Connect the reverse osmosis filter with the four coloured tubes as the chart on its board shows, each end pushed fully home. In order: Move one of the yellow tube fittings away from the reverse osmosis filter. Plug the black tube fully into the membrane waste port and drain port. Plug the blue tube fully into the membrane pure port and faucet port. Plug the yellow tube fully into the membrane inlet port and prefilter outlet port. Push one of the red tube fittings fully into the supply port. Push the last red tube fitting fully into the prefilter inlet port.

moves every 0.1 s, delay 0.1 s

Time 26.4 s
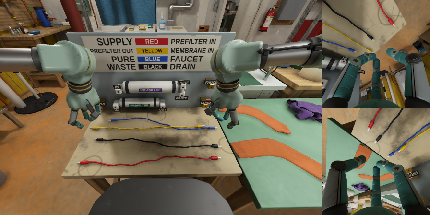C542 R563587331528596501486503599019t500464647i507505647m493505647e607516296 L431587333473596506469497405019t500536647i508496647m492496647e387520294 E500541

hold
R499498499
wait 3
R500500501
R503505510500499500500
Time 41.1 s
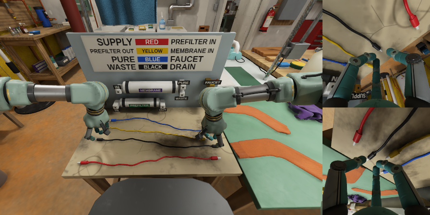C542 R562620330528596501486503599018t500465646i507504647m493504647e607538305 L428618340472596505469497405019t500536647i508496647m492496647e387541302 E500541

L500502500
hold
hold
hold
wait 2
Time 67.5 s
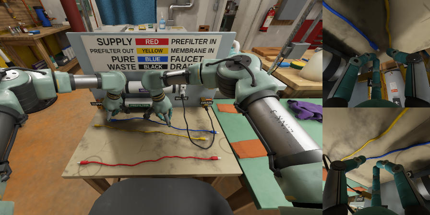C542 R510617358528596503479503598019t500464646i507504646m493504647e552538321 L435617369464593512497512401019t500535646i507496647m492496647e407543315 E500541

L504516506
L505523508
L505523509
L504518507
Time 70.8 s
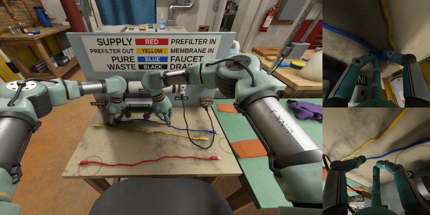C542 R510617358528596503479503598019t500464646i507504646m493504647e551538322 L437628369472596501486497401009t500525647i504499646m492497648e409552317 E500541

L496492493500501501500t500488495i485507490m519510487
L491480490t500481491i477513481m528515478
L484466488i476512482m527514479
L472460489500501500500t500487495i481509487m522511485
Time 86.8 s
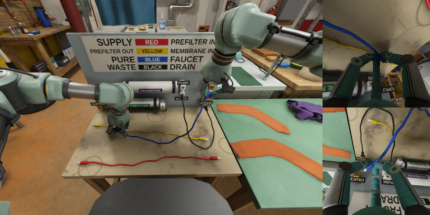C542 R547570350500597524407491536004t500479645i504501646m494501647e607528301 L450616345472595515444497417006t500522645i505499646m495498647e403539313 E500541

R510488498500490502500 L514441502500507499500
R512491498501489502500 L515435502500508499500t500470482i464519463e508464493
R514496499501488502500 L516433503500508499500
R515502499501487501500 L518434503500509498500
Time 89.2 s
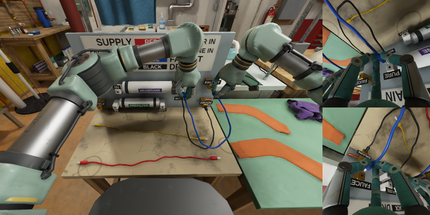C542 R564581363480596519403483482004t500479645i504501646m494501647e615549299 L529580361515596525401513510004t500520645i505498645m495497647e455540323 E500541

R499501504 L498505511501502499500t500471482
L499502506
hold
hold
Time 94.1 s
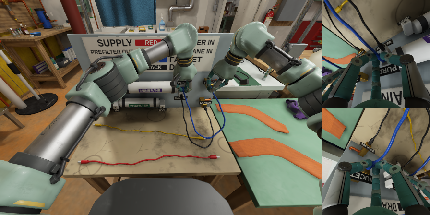C541 R562581376480596520403484482003t500481643i504501646m495502647e606550309 L531581375517596524402514512003t500519644i505498645m496497647e464542325 E500541

R496501512 L495501514
L495502514
hold
R495503509t500531479i454477444m540476446 L496501511
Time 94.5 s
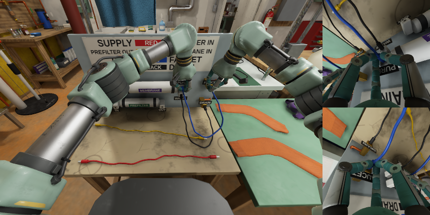C541 R562580377480596520403484482002t500483642i508501647m499502645e605549310 L530581377517596524402514512003t500519644i506498646m497497646e465543325 E500541

Rt500529482i456478450m538478452
Rt500526486i458479457m535479459
Rt500522488i461481462m532481465
Rt500519491i464483468m529483471
Rt500516494i467485474m525485477
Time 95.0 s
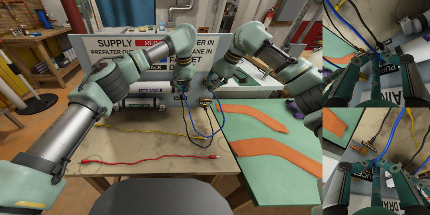C541 R562580377480596520403484483002t500482642i508501648m499501645e605549310 L531581377517596524402514512003t500518644i506498646m497497646e465543325 E500541

Rt500512496i471488479m521487482
Rt500508498i476490484m516490487
Rt500504499i480493488m511493492
Rt500500501i485496492m505496496
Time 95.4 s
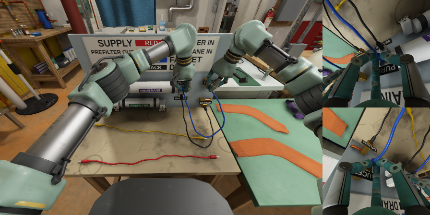C541 R562580377481596521403484482004t500481643i510501649m500501645e605549310 L531581377517596524402514512003t500518644i506498646m497497646e465543325 E500541

R496505506t500499501i486497493m503497497 L496501509
R497505502 L497501505
R497505499 L498502501t500468478i455523444m540525444
R497505495 L498502497t500471481i456522450m538524450
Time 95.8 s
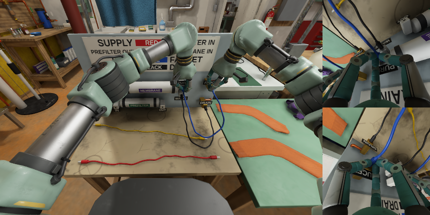C541 R562580377480596521403484482005t500480644i509503648m499500644e606549308 L531580376517596524402514512002t500515642i508499646m499497646e465542323 E500541

R497504494 L498501495t500474484i459521456m536523456
R497504493 L498501494500500500500t500478488i462519463m533521463
Lt500481490i465517468m530520468
Lt500485493i469515475m527517474
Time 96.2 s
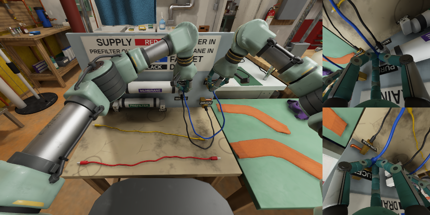C542 R562580374480596521403484482005t500479644i508503648m497499645e607548305 L530580373516596525402514512002t500515642i507499646m498497646e463541322 E500541

Lt500488495i473512480m523515479
Lt500492497i478510485m519512484
R498503496 Lt500496499i483506490m515510489
Lt500500501i489503494m510507493
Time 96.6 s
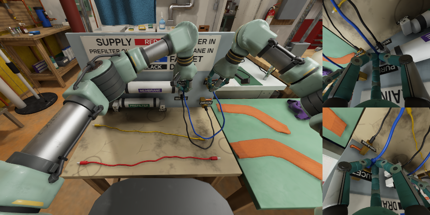C542 R562580374480596521403484481006t500478645i507502648m496499645e608549305 L530580373516596525402514512002t500516643i506499646m496497647e462541322 E500541

Lt500503502i492502496m507505495
hold
Lt500501501
Lm509505495
Lt500512501i501497501m498498500
Lt500524500
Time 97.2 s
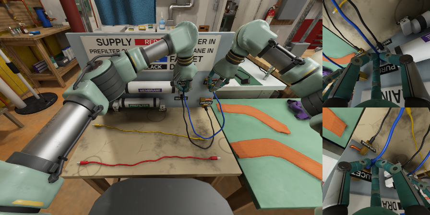C542 R562580373480596521403484481006t500478645i507502648m496499645e608549305 L530580373517596525402514512004t500517644i506499646m495497647e462541322 E500541

Lt500524498m499499499
Lt500514500m500500499
Lt500499502
Lt500493503m501501499
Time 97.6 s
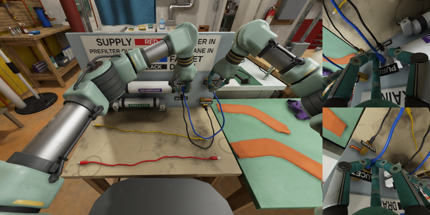C542 R562580373480596521403484481006t500478645i507502648m496499645e608549305 L530581373516596524402514512023t500542644i507497647m493495647e462542322 E500541

Lt500493501m502502498
Lt500496500
Lm502503498
Lt500499500
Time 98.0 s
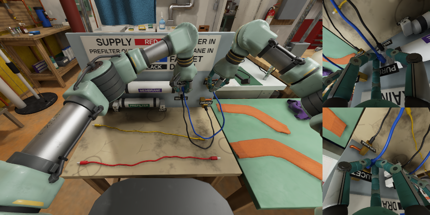C542 R562580373480596521403484481006t500478645i507502648m496500645e608549305 L530581373516596524402514512017t500534646i508496647m493496647e462542322 E500541

Lm502503499
hold
Lm502503500
Lm502503500
hold
Rt500483500i500502499m497504501 Lm502502500
Rt500474498 Lm501502499
Rt500475497 Lm501501498
Rt500491500m499503501 Lm500501497
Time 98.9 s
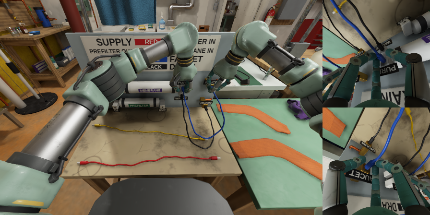C542 R561581373480596520403484481024t500456644i508504647m493503646e608549305 L530580373517596524402514512017t500534646i508496647m493496647e462541322 E500541

Rt500506502 Lm500501497
Rt500511503
Rt500509502
Lm500502501
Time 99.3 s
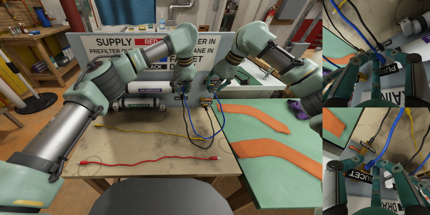C542 R562581373480596520403483481020t500462646i507504647m493504647e608549305 L530581373516596524402514512018t500534646i508496647m493496645e462542322 E500541

Lm500502502
Lm501502503
Lm501502503
hold
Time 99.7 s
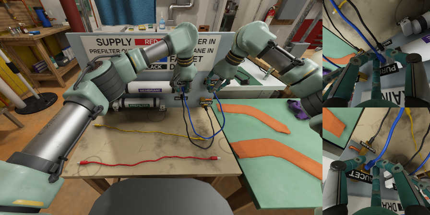C542 R562581373480596520403483481019t500464647i507504647m493504647e608549305 L530580373516596524402514512018t500534646i508496647m493496648e462541322 E500541

Lm502502500
Lm502502497
R499497498 L498497497m500501496
R500486494 L497486493m495498497
R501474487500501500500 L493473486500499500500m495498497
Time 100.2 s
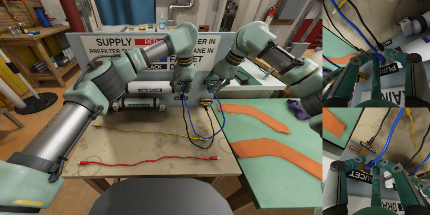C542 R562581373480596520403483481019t500464647i507504647m493504647e608549305 L530580372516596524402514512018t500534646i508496647m493496647e462541322 E500541

R498467474500506499500 L481466475500493500500m497499498
R492470461500512498500 L467470466499486501500t500501500m501501500
R485479453499518497500 L456480461499480502500t500502501m503501502
R480487452499521497500 L450488462498477503500
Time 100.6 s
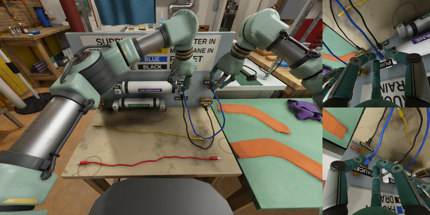C542 R561571364483596522402485489019t500464647i507504647m493504647e612540300 L524571365514596525401513503020t500534646i508496647m490495645e451532321 E500541

R478494454498522497500e504481492 L446496466498476503500m503501501
R477498457498523497500 L442503473498476503500
R475502463498523497500 L438509480498477503500
R472506469498523497500 L435514487498478503500
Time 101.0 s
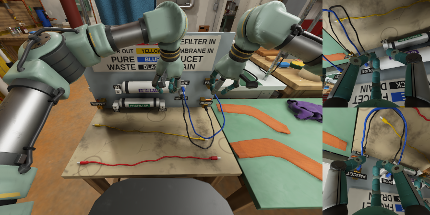C542 R554570350492597524402488515019t500464647i507504647m493504647e613533298 L506570355503596527403510476019t500536647i508496647m493496647e435524319 E500541

R469511477498523498500 L434518493498480502500e452504491
R467515482498522498500 L434521497498481502500e453510491
R466519488499522497500 L434523500498482502500e456514491
R464521492499522497500 L435523502498482502500e457514489
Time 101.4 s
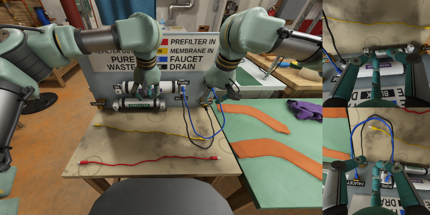C542 R544574343501597523409491540019t500464647i507504647m493504647e606526302 L484576353495597525412507454019t500536647i508496647m493496647e418525315 E500541

R463523494499523497500 L435524502498482502500e459515488
R463524495499523498500 L436523503499483502500e461516487
R463524496499523497500 L436524503499483503500e463517486
R463525496499522497500 L436524503499483503500e464519485
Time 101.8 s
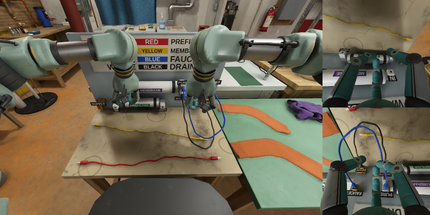C542 R533582341510597520422495563019t500464647i507504647m493504647e592523309 L462585354488597521423504437019t500536647i508496647m493496647e404530311 E500541

R463525497499522497500 L436525503499483503500
R464526497499522498500 L436525504499482502500
R466528498499522498500 L438527505499482502500
R469530498499522498500 L441529506499482502500
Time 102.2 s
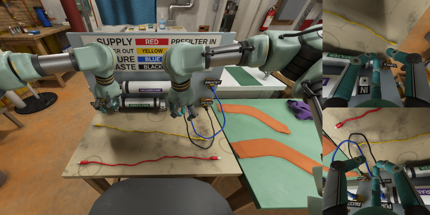C542 R521591340519597515441499581019t500464647i507504647m493504647e575522315 L441593356482597517437502422019t500536647i508496647m493496647e392536305 E500541

R473533499499521497500 L447533507499482503500
R479535501499519498500 L455535508499483503500
R485537502500517498500 L467537509499485502500
R491536504500514499500 L479537510499487502500
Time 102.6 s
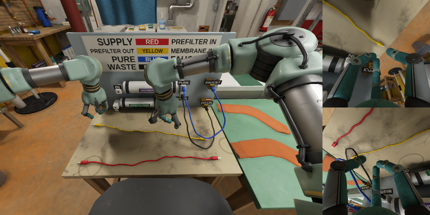C542 R512602340525597508462502592019t500464647i507504647m493504647e562526318 L423605359476597511454499411019t500536647i508496647m493496647e388543302 E500541

R495533503500511499500e485526508 L487533510500489502500
R496527503500509499500e488525507 L491528508500491502500
R498521501500507499500 L494521506500493501500
R498514501500505499500 L496515504
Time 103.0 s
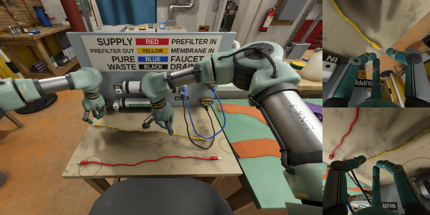C542 R510613342527596504475503597019t500464647i507504647m493504647e557533320 L418617362473596507466497406019t500536647i508496647m493496647e389549304 E500541

R499508500500503500500 L498508502500497500500
hold
hold
hold
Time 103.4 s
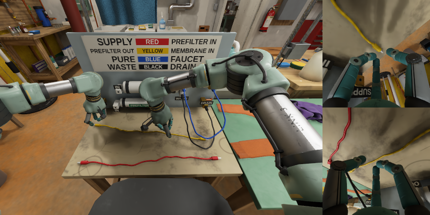C542 R509617342528596503479503598019t500464647i507504647m493504647e556535321 L417620363473596505470497405019t500536647i508496647m493496647e390551305 E500541

hold
hold
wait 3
R503499499 L502497499
hold
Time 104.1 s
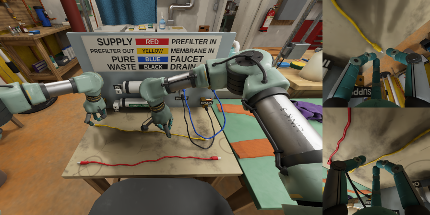C542 R509617342528596503478503598019t500464647i507504647m493504647e556535321 L417620363473596506470497405019t500536647i508496647m493496647e390551305 E500541

hold
hold
hold
L503506499
L506514500501501500500
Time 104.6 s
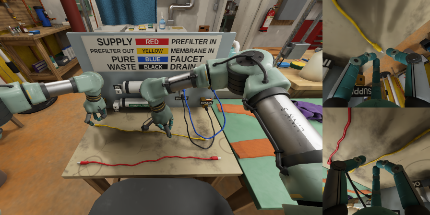C542 R509617342528596503478503598019t500464647i507504647m493504647e557535321 L417620363473596506470497405019t500536647i508496647m493496647e390551305 E500541

L507521500
L507521500
L506518500
L505513500500501501500
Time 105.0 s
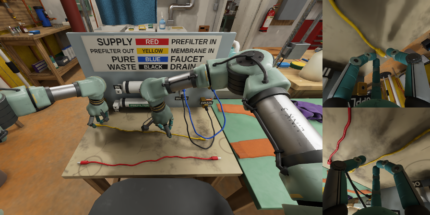C542 R509617342528596503478503598019t500464647i507504647m493504647e557535321 L419626364473596506469498405019t500536647i508496647m493496647e391555306 E500541

L503507500
Li500498501
L500502498500500500500i502496502
Li504493503
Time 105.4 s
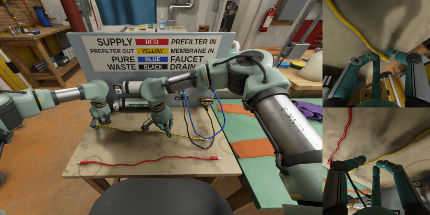C542 R509617342528596503478503598019t500464647i507504647m493504647e556535321 L419629365472596507468498405017t500536647i505498645m492496647e392556307 E500541

Lt500500499i506491503
Li507489504
Lt500495500i498500501m505502499
Lt500496501i499500502
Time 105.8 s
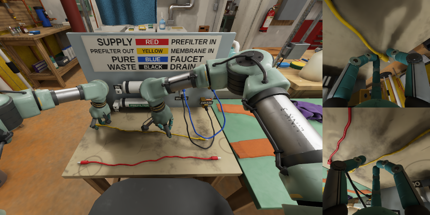C542 R509617342528596503478503598019t500464647i507504647m493504647e556536321 L420629364473596507468498405017t500535646i505497645m492496647e392556307 E500541

Li499501502
Lt500495500i499500501
Lt500494500
Lt500494500
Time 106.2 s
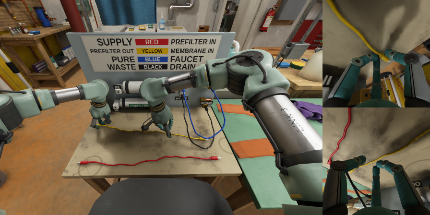C542 R509617342528596503478503598019t500464647i507504647m493504647e556536321 L420629364473596507468498405012t500529647i504499646m492497648e392556307 E500541

Lt500495500
Lt500494500
L499499497t500494499
L497493495t500494499
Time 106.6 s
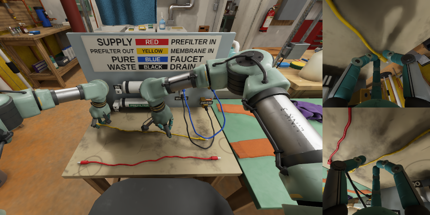C542 R509617342528596503478503598019t500464647i507504647m493504647e556536321 L420628364473596507468498405009t500524647i505498646m492497648e392556307 E500541

L492484491t500495498i494503497m510504495
L486472487500499500500t500487494i484509489m520511487
L478462485t500484492i479511485m524513483
L470457484t500485493
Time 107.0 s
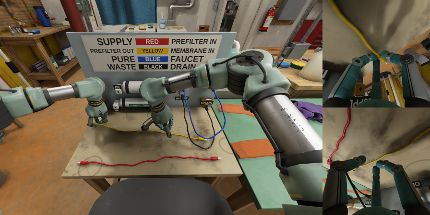C542 R509617342528596503478503598019t500464647i507504647m493504647e557535321 L416622361473596507469498405006t500522646i505499646m494497648e388551303 E500541

L462456485i480510486
L457457486
L456459487
L459460488
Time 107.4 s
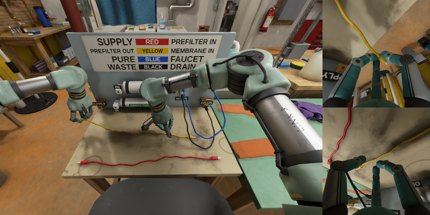C542 R510617342528596503478503598019t500464647i507504647m493504647e557535321 L402608357473596507469498405006t500521646i505499646m494497648e379545294 E500541

L463464489
L469469490
L476476492
L483482494
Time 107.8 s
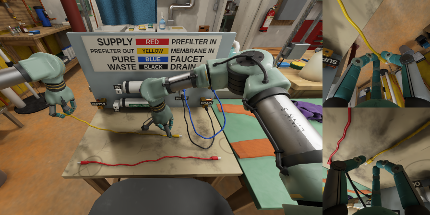C542 R510617342528596503478503598019t500464647i507504647m493504647e557535321 L390597354473596507469498405006t500521646i505499646m494497648e374541287 E500541

L490487496
hold
L498496498
L500498499
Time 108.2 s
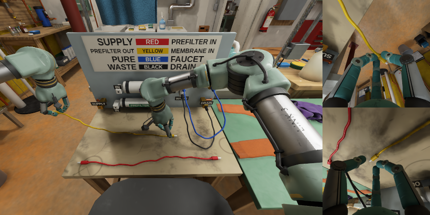C542 R510617342528596503478503598019t500464647i507504647m493504647e557535321 L387595353473596506469497405006t500521646i505499646m494497648e373540286 E500541

hold
hold
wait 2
R504508502
R507518506
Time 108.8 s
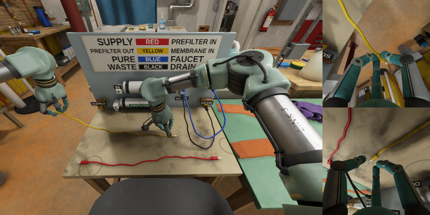C542 R510617342528596503478503598019t500464647i507504647m493504647e557536321 L387595353473596506469497405006t500521646i505499646m494497648e373541286 E500541

R508527508
R506529508
R502525505
R500519502
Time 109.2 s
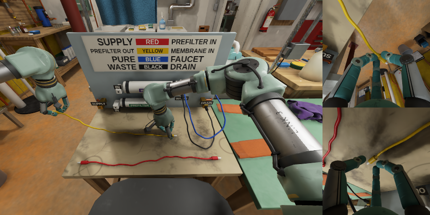C542 R512625345528596503479503598019t500464647i507504647m493504647e558543322 L387595353473596506469497405006t500521646i505499646m494497648e373541286 E500541

R499510500
R500504499
Ri502501502
Ri505502503
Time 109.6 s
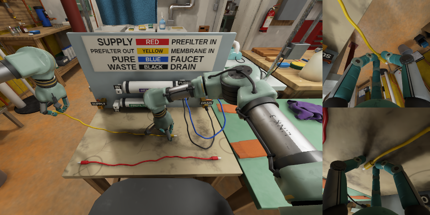C542 R511629346528596504478503598018t500464647i505503645m491504647e557545323 L387595353473596506469497405006t500521646i505499646m494497648e373541286 E500541

Rt500501500i507503504
Rt500502500i509503505
Rt500505500i499499501m505498499
hold
Rt500505500
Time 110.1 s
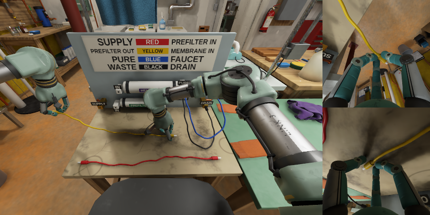C542 R511629346527596504478503598015t500467647i505503645m492504648e557545323 L387595353473596506469497405006t500521646i505499646m494497648e373541286 E500541

Rt500505500
Rt500505500
Rt500505500
Rt500505500
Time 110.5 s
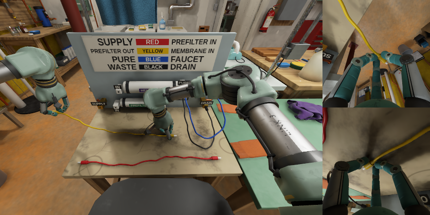C542 R511629346527596504478503598011t500472647i504502646m492503648e557545323 L387595353473596506469497405006t500521646i505499646m494497648e373541286 E500541

Rt500505500
R502498499t500506500
R502491499t500503500i501500501
R502481499t500508497i491495494m514493492
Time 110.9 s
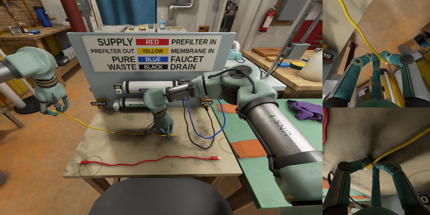C542 R511628346528596503478503598009t500476647i505503647m492504648e557545323 L387595353473596506469497405006t500521646i505499646m494497648e373541286 E500541

R502471499t500514493i482490487m522488485
R501468498t500515493i481489486m522488484
R501473498t500515493i480489486m522488484
R501481498
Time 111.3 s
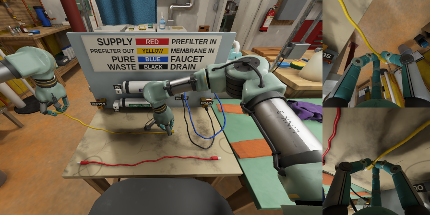C542 R511619345528596503478503598006t500478646i505502646m494502647e558538322 L387595353473596506469497405006t500521646i505499646m494497648e373541286 E500541

R501490499
hold
hold
hold
R500483500500496501500t500518491i477488482m526487480 L506491497500505499500t500482492i476512482m526515480
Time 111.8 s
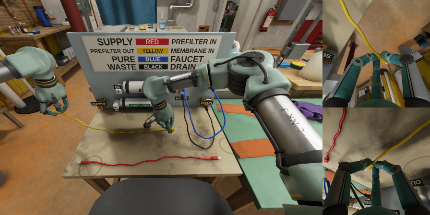C542 R511617345528596503478503598006t500478646i505502646m494502647e558536321 L387595353473596506469497405006t500521646i505499646m494497648e373541285 E500541

R500466502501492501500t500527484i467482468m536481466 L511484495500509499500t500473484i466518467m536520465
R499447503501487502500t500531481i463480462m539479459 L518476493501514498500t500469481i463520461m539522458
R499438503501484502500i463480461e508470491 L523474491501517498500
R499437503501481502500e509473491 L527476492501520497500m539522458
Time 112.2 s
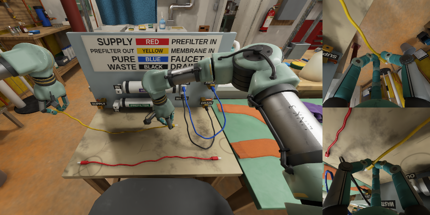C542 R511606346526596507469502595004t500479645i504501646m495502647e560528319 L391590352475596509459498409004t500520645i504499646m495497647e372538284 E500541

R499443504501479502500m539479459 L530481494501521497500
R498457503501477502500 L532487496500521497500
R498470503501476502500 L535491497501520497500
R497482501501475502500 L536494498501520497500
